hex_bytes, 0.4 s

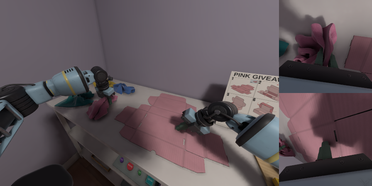R 202 392 327, -45 83 33, 72 56 -40, 0. L -203 361 510, 4 98 18, 87 5 -49, 15. Base. Head 29 30. Camera 410, 0 49 87, 100 0 0

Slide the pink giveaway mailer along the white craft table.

83893D732800800800FFF800800800800800800EDE800800800800800
